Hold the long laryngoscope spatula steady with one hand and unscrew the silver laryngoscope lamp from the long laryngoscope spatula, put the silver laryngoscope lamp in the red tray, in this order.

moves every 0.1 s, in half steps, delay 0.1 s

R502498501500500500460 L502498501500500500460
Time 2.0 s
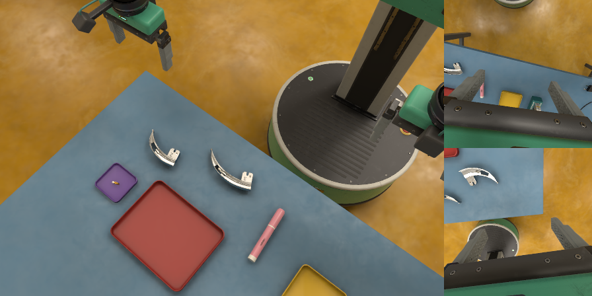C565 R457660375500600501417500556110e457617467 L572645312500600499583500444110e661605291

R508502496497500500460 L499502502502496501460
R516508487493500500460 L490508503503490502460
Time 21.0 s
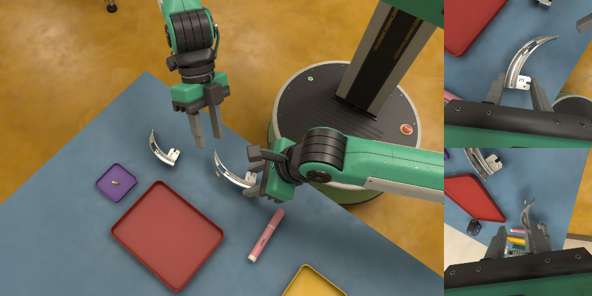C565 R490681336517579442569532564040e461650458 L512694318451587511521500598042e630638296

R495500494532502476500 L540464460
R500506490524502483500 L547468450
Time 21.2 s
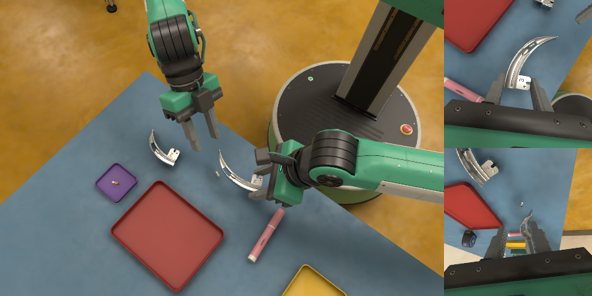C565 R489681335527584453572515568040e461649452 L515690315451587511521500598042e633636294

R509514487514500490500 L550474450
R516520484 L549476451e549488490
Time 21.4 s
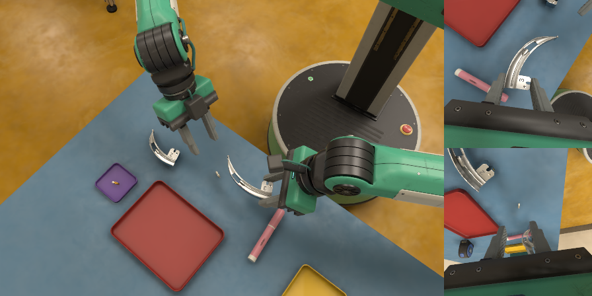C565 R488682334533586461573503568040e461649447 L520687309451587511521500598042e639634293

R519522484 L538482463e535486493
R516520484 L524488476
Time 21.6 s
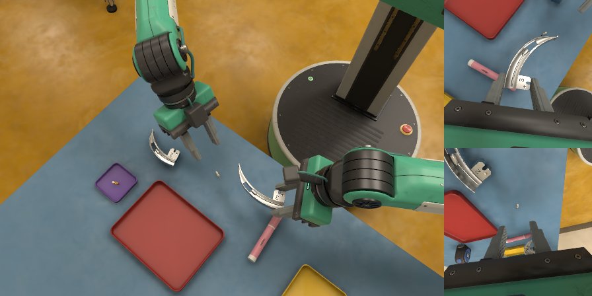C565 R490684332534587464573500568040e462650444 L525684304451587511521500598042e645633291

R511516488 L512494489
R509510491
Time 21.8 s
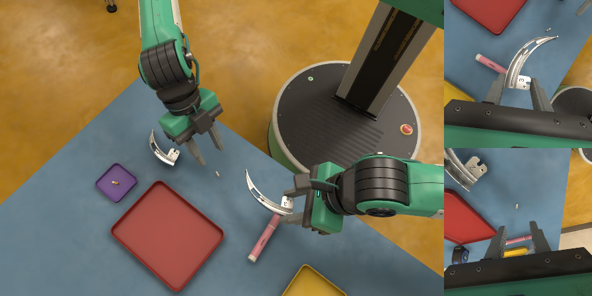C565 R492687330534587464573500568040e463651442 L528683301451587511522500598042e647632291

hold
hold
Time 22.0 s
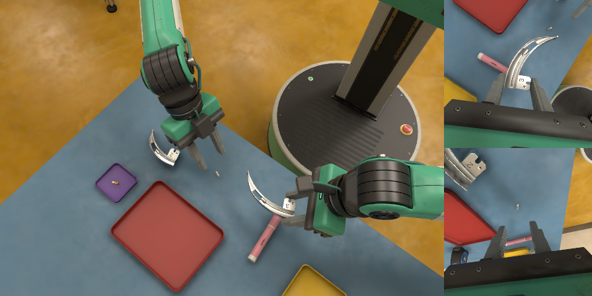C565 R492688329534587464573500568040e463652441 L528683300451587511522500598042e648632291

hold
hold
